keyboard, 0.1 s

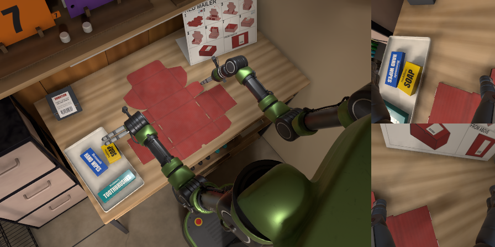R 263 1208 846, 13 81 57, 84 -40 38, 126, tips 0 -97 132, 12 102 129, -12 102 129. L -190 1208 515, -58 81 5, 61 40 68, 126, tips 0 96 132, 12 -102 129, -12 -102 129. Base. Camera 2094, 7 90 42, 100 -8 0

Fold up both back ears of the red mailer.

R> a6 r6 s4 j1 L> d5 r7 w4 i1 thumb 0 1 -1
